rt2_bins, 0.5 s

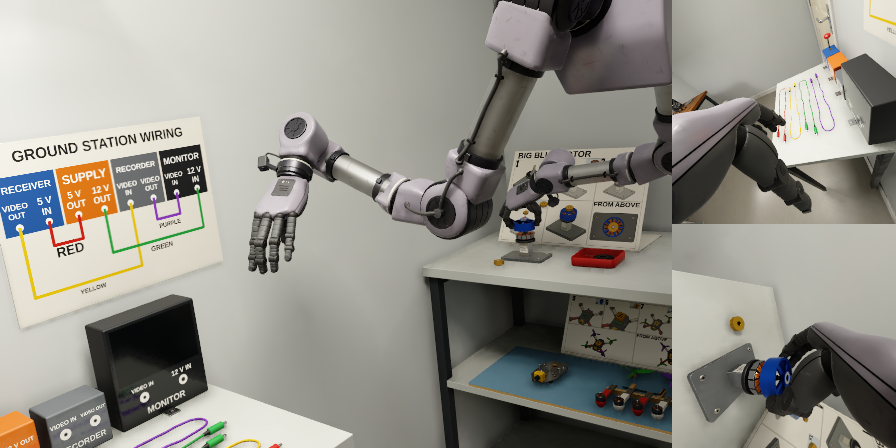R 478 -523 103, 20 -55 -81, 94 34 0, 51, tips 15 13 124, 23 79 125, 5 79 125, -12 43 56, -28 41 51. L 485 385 254, 9 3 -100, 33 -95 0, 96, tips 15 12 123, 26 -105 124, 5 -106 125, -16 -106 122, -40 -102 103. Base. Camera -362 1111 516, 68 -71 -19, -74 -67 -12

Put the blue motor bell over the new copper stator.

0 128 128 123 128 128 128 159 128 128 128 128 128 128 128 128 128 128 128 128 128 128 128 128 128 128 128 128 128 0 128 128 128 128 128 128 128 128 128 128 128 128 128 128 128 128 128 128
